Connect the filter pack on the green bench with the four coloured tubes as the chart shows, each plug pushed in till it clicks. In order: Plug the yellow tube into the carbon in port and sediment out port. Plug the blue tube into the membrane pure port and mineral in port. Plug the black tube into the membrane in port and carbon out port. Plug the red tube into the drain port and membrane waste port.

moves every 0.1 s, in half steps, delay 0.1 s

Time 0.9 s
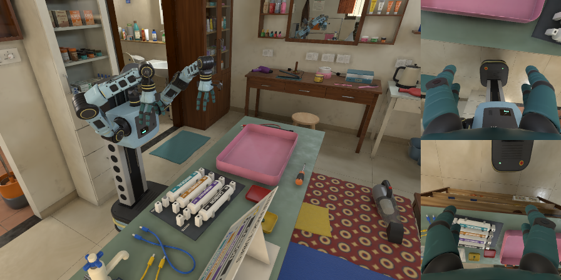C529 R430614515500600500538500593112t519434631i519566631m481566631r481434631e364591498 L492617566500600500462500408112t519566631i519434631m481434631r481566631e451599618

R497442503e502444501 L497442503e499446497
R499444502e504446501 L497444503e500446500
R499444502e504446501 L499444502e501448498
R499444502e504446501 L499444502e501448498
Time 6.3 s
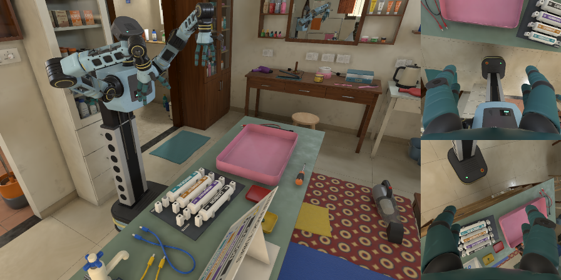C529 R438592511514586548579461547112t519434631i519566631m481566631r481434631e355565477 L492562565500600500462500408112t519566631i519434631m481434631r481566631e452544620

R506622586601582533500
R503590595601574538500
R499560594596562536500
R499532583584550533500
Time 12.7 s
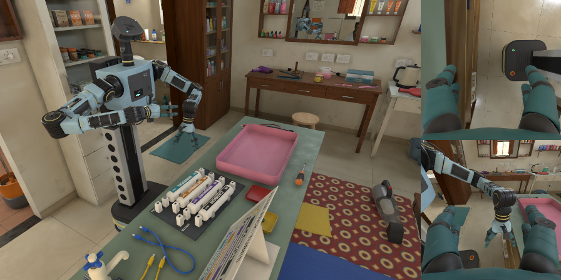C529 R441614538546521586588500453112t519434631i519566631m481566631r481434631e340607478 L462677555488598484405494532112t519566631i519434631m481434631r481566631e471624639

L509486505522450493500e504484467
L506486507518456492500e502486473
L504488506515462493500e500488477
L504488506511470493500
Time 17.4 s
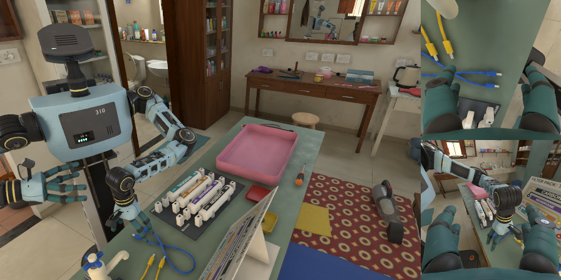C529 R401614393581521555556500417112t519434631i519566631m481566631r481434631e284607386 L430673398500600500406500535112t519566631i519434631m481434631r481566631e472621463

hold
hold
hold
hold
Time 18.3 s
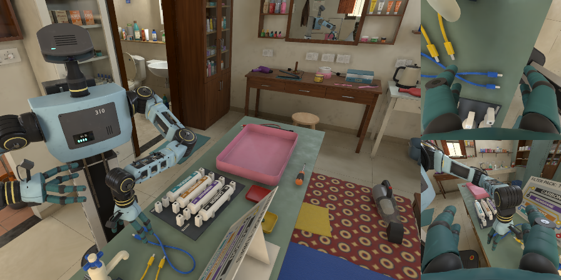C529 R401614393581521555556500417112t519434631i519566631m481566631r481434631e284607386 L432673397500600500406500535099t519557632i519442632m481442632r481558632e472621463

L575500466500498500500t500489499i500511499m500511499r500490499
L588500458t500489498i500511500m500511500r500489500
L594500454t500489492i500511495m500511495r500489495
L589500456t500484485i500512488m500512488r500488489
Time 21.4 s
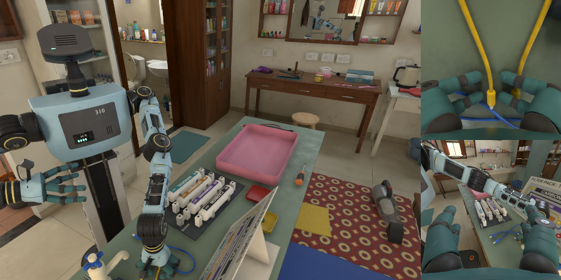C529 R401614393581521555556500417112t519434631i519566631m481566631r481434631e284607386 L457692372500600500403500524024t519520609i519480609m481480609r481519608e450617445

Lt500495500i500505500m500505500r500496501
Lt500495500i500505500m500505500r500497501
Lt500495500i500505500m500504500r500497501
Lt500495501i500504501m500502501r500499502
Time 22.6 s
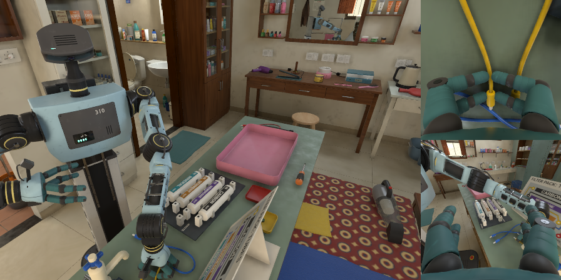C529 R401614393581521555556500417112t519434631i519566631m481566631r481434631e284607386 L457693371500600499403500524002t519508609i519490608m481488608r481513608e450617445

hold
Rt500512500i500488500m500488500r500512500 L500482506t500494496i500509494m500508495r500492495
R501500503 L499456508
R501502503t500511500i500489500m500489500r500511500 L498420510e557480519
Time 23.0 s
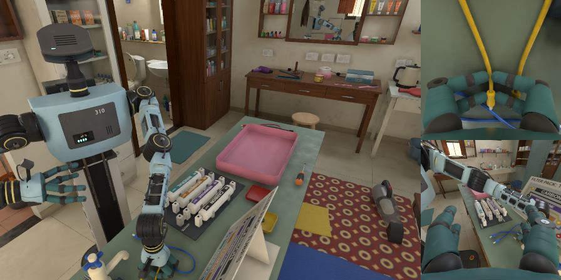C529 R401614392581521555556500417103t519441632i519560632m481560632r481440632e284607386 L457691372500600500403500524002t519508609i519490608m481488608r481513608e453617447

R500502504t500511499i500490499m500490499r500510499 L499396515m500509495r500492495
R500504504t500511498i500489500m500489500r500511500 L497376520
R501508503t500511492i500489495m500489495r500511495e503508499 L496364522497500503500
R501510503501500498500t500516484i500488488m500488488r500512488e506514500 L495358526492502504500m500508494
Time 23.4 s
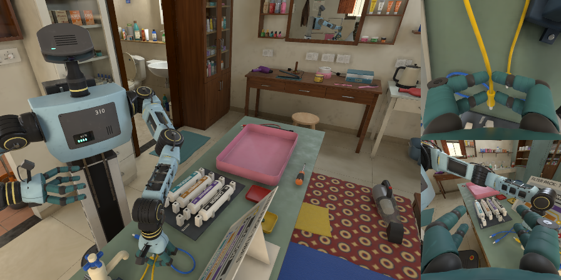C529 R401615393581521555556500417076t519455630i519547631m481547631r481453631e284607386 L457673373501600499403501524002t519508609i519490608m481488608r481512608e464612451

R504510501t500515483i500484482m500484482r500517482e506518500 L496356528488502504500i500509494
R503512503501500498500t500511487i500486484m500486484r500514484e506518502 L494358532483502506500
R503512503501502498500t500509493i500490489m500490489r500510489e505520504 L494362534480502508500
R504514501501502496500t500508496i500491493m500491493r500508493e504524506 L492360538478502507500
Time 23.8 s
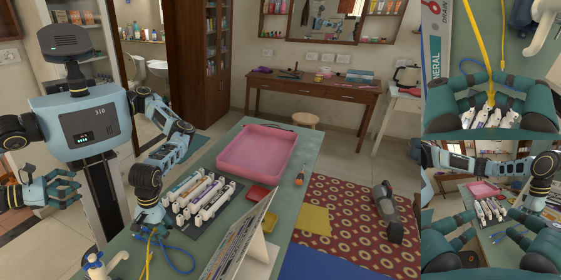C529 R402617392581519555556500417038t519474611i519528613m481528613r481472613e285611387 L455646378498599488403501525001t519508609i519490608m481488608r481513608e475606458

R504516501t500503498i500492496m500492496r500508496e507526505 L492360540476504508500
R504518501501500496500t500503499i500498498m500498498r500502498 L490360543473504509500
R504520501503500497500i500497499m500497499r500504499 L491364548471504508500e537466544
R506520500503502497500t500502499i500497498m500497498r500503498 L490366550469504510500
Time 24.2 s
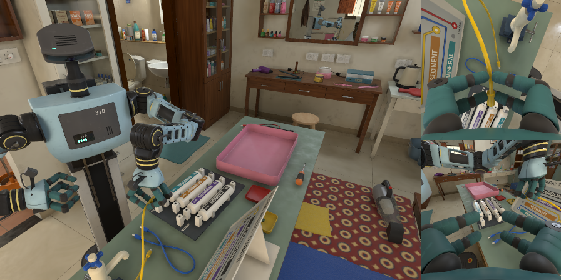C529 R402621392582516555556500417028t519479609i519523609m481523609r481478609e285615388 L454622385493596472404501527001t519508609i519491608m481488608r481513608e482601466

R506522500503502497500t500500501i500499500m500499500r500501500 L490366554469504510500t500494495
R506524500501502496500t500503499i500496498m500496498r500504498 L489366558466504511500
R507526498502502494500t500500501i500500501m500500501r500500501 L488368560463504512500
R507526498502502494500i500500501m500500501r500500501 L487370563461504513500
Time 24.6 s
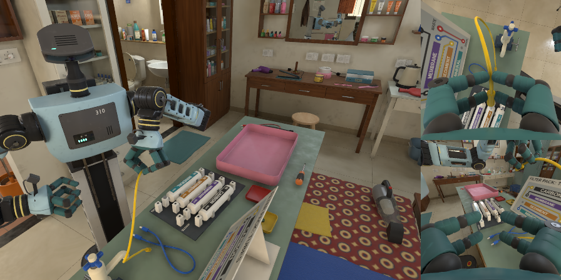C529 R404624391583514554555500416023t519481609i519520608m481520608r481481608e287619389 L452601392488589455404501528001t519508609i519491608m481488608r481513608e487597474

R507526498504500495500 L488370566458506514500
R507528498504500495500 L487372570458506514500i500509494
R507528498504502495500 L488376572456506516500
R507530498502502494500 L486378572454506515500
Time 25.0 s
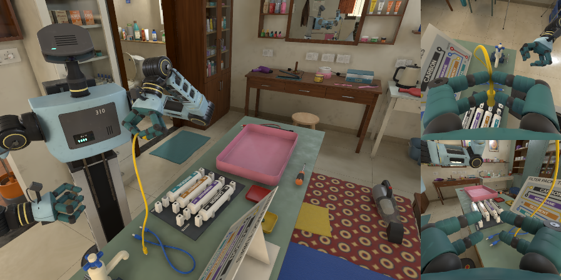C529 R405629391583509554555500416025t519480610i519520609m481520609r481480609e289624390 L450578403479573435405501531001t519508609i519491608m481488608r481513608e491594482

R506530500502502494500 L487378574453506517500
R507530498505502493500 L487378576451506518500
R507530498505502493500 L487380576451508518500
R507526498505502493500e512522509 L487388570451508518500
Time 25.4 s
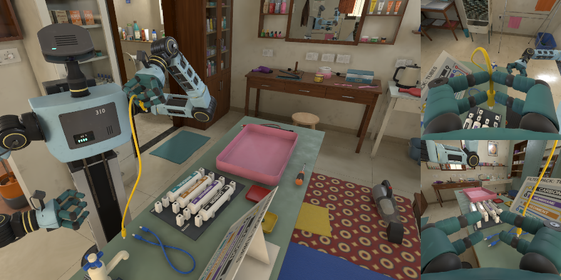C529 R406634390584504554554500416025t519480610i519520609m481520609r481480609e291630393 L448557415471550418406500533000t519508609i519491608m481488608r481513608e493594489

R506522500 L490400560456506516500
R504516500501502496500 L494420545465506515500
R503512499501502496500 L495440530474504512500
L496464518485504507500
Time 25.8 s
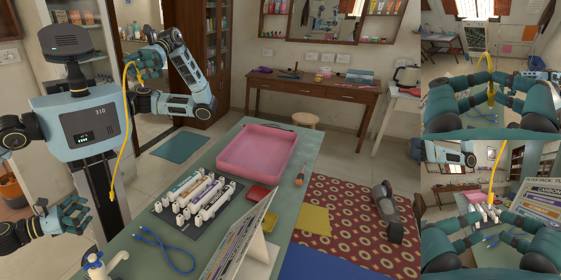C529 R408638389585501553553500415025t519480610i519520609m481520609r481480609e292632394 L447540425465526410407500537000t519508609i519492608m481488608r481512608e493595491

R497502501
hold
hold
L499498502498500499500
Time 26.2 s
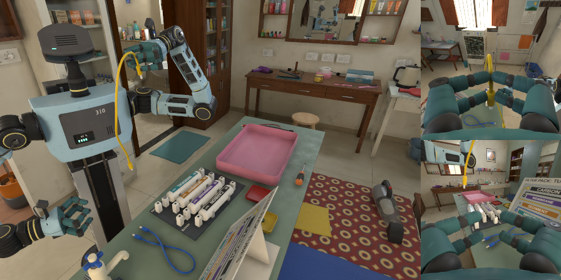C529 R408639389585500553553500415025t519480610i519520609m481520609r481480609e292632394 L446537426463521409407500538000t519508609i519492608m481488608r481512608e493595491

hold
hold
hold
hold
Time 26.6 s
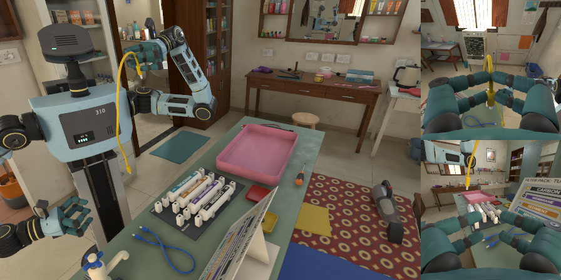C529 R408639389585500552552500415025t519480610i519520609m481520609r481480609e292632394 L446536426463520409407500538000t519508609i519492608m481488608r481513608e493595491

L497500503
hold
hold
hold
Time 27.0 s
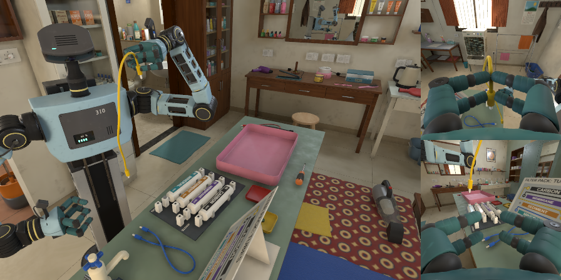C529 R408639389585500553553500415025t519480610i519520609m481520609r481480609e292632394 L446537426463520409407500538000t519508609i519492608m481488608r481513608e493595491

hold
hold
hold
hold
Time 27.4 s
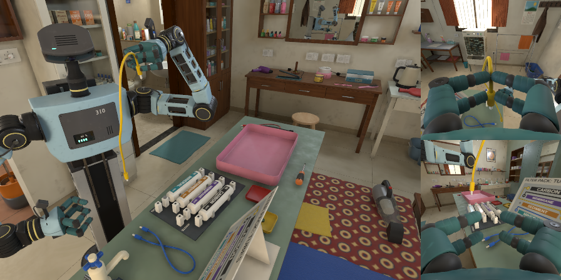C529 R408639389585500552552500415025t519480610i519520609m481520609r481480609e292632394 L446537426463520409407500538000t519508609i519492608m481488608r481513608e493595491

hold
hold
hold
hold
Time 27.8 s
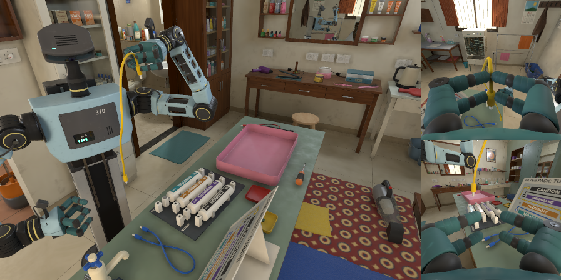C529 R408639389585500552552500415025t519480610i519520609m481520609r481480609e292632394 L446537426463520409407500538000t519508609i519492608m481488608r481512608e493595491

hold
hold
hold
hold
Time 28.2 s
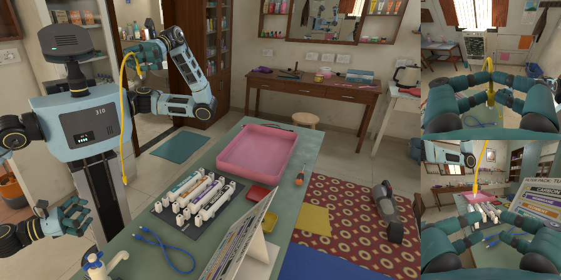C529 R408639389585500553553500415025t519480610i519520609m481520609r481480609e292632394 L446537426463520409407500538000t519508609i519492608m481488608r481512608e493595491

hold
hold
hold
hold
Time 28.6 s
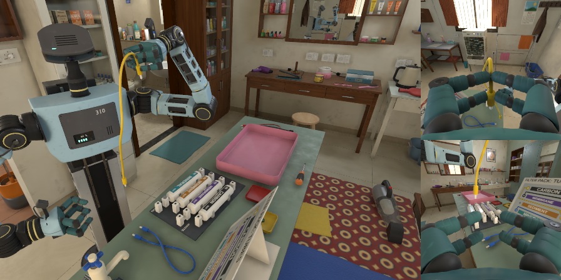C529 R408639389585500552552500415025t519480610i519520609m481520609r481480609e292632394 L446537426463520409407500538000t519508609i519492608m481488608r481512608e493595491

hold
hold
hold
hold
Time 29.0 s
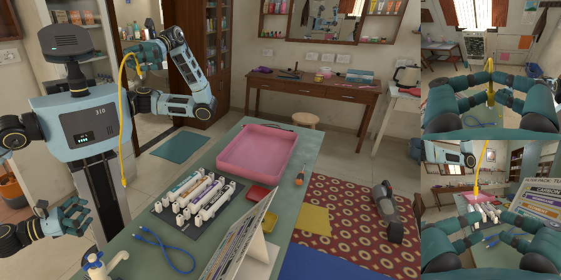C529 R408639389585500552552500415025t519480610i519520609m481520609r481480609e292632394 L446537426463520409407500538000t519508609i519492608m481488608r481512608e493595491

hold
hold
hold
hold
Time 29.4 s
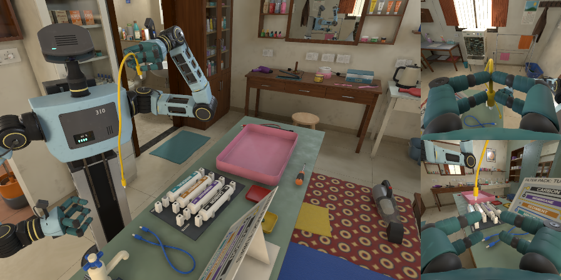C529 R408639389585500553553500415025t519480610i519520609m481520609r481480609e292632394 L446537426463520409407500538000t519508609i519492608m481488608r481512608e493595491

hold
hold
hold
hold
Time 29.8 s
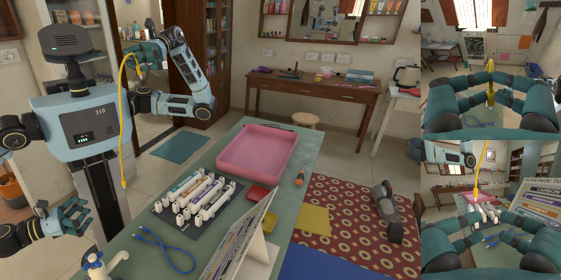C529 R408639389585500553553500415025t519480610i519520609m481520609r481480609e292632394 L446537426463520409407500538000t519508609i519492608m481488608r481512608e493595491

hold
hold
hold
hold
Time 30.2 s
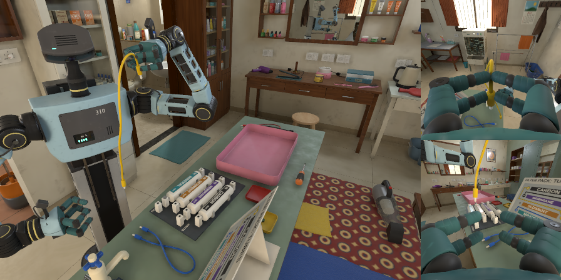C529 R408639389585500552552500415025t519480610i519520609m481520609r481480609e292632394 L446537426463520409407500538000t519508609i519492608m481488608r481512608e493595491

hold
hold
hold
hold
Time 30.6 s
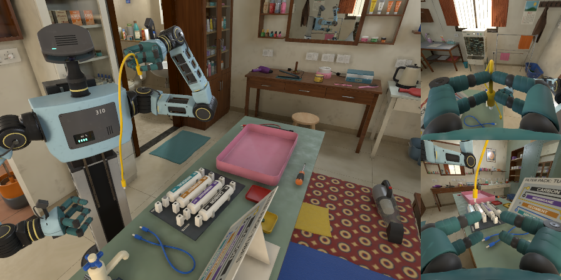C529 R408639389585500553553500415025t519480610i519520609m481520609r481480609e292632394 L446537426463520409407500538000t519508609i519492608m481488608r481512608e493595491

hold
hold
hold
hold
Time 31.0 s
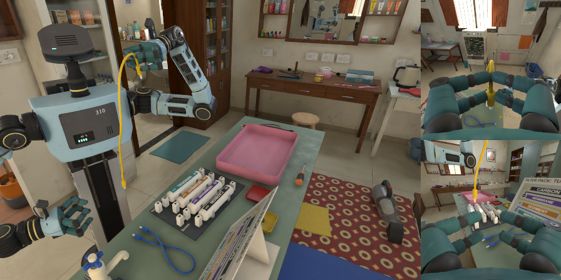C529 R408639389585500553553500415025t519480610i519520609m481520609r481480609e292632394 L446537426463520409407500538000t519508609i519492608m481488608r481512608e493595491

hold
hold
hold
hold
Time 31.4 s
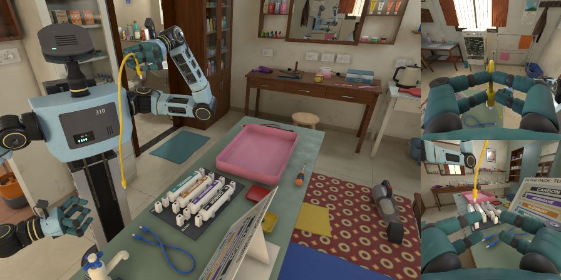C529 R408639389585500552552500415025t519480610i519520609m481520609r481480609e292632394 L446537426463520409407500538000t519508609i519492608m481488608r481512608e493595491

hold
hold
hold
hold
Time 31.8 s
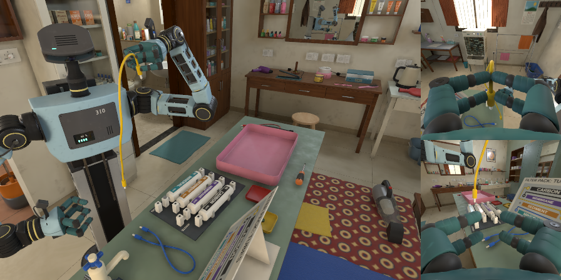C529 R408639389585500552552500415025t519480610i519520609m481520609r481480609e292632394 L446537426463520409407500538000t519508609i519492608m481488608r481512608e493595491

hold
hold
hold
hold
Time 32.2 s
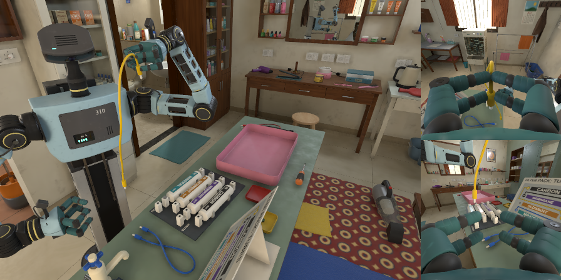C529 R408639389585500552552500415025t519480610i519520609m481520609r481480609e292632394 L446537426463520409407500538000t519508609i519492608m481488608r481512608e493595491

hold
hold
hold
hold
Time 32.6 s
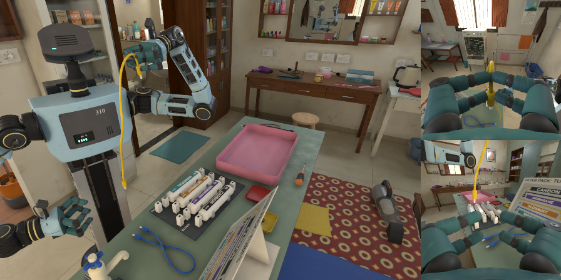C529 R408639389585500552552500415025t519480610i519520609m481520609r481480609e292632394 L446537426463520409407500538000t519508609i519492608m481488608r481512608e493595491

hold
R508494514501500503500
R519488530503502503500
R532480551504504506500
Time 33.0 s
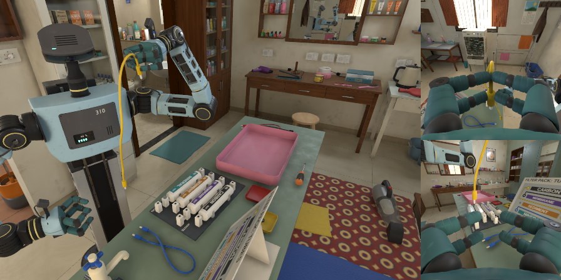C529 R409638391585500552552501415025t519480610i519520609m481520609r481480609e292632394 L446537426463520409407500538000t519508609i519492608m481488608r481512608e493595491

R542474565504506506500
R549470576505506508500
R552466584507506509500
R549468580508506507500
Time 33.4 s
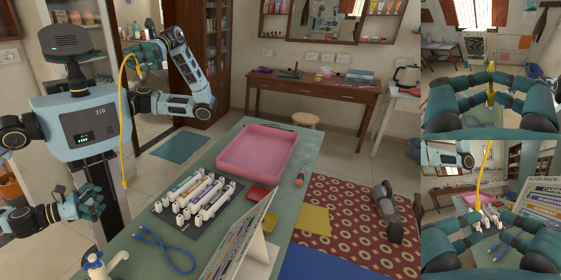C529 R418634403587503550549507413025t519480610i519520609m481520609r481480609e295632391 L446537426463520409407500538000t519508609i519492608m481488608r481512608e493595491

R544470572506506507500
R533476555
R523482541503502503500
R512488524 Lt500494496
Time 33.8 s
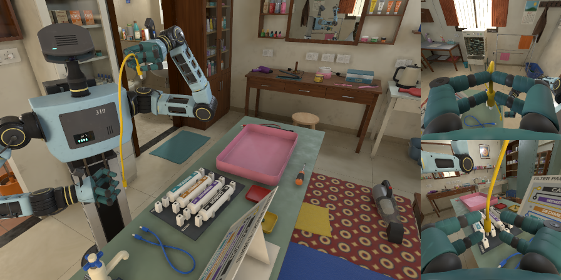C529 R425629413588504547547511412025t519480610i519520609m481520609r481480609e300632386 L446537426463520409407500538000t519507608i519492608m481488608r481512608e493595491

R504494512
hold
hold
Lm500509494
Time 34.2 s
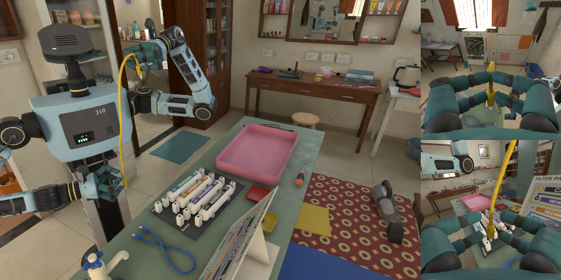C529 R426629415588504547546512412025t519480610i519520609m481520609r481480609e301632385 L446537426463520409407500538000t519507609i519492608m481488608r481512608e493595491

hold
hold
R507500505502500501500e509500493
R514500509504502500500e518504492 Lt500494496
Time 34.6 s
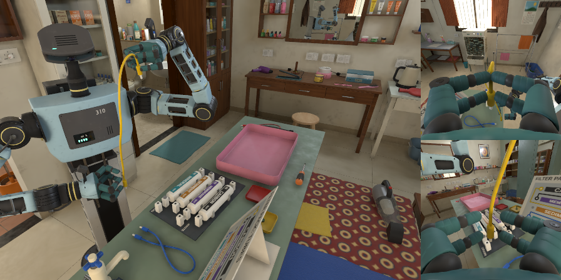C529 R426629415588504547546512412025t519480610i519520609m481520609r481480609e301632385 L446537426463520409407500538000t519507609i519492608m481488608r481512608e493595491

R517498511
R515498510503500499500 Lr500491495
R508498507503500499500
hold
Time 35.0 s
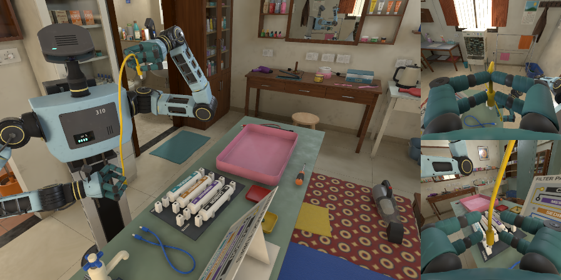C529 R429629416588502547546514412025t519480610i519520609m481520609r481480609e304633383 L446537426463520409407500538000t519507609i519492608m481488608r481512608e493595491

hold
Rt500506500i500495500m500495500r500505500
hold
Rt500506500i500495500m500495500r500505500
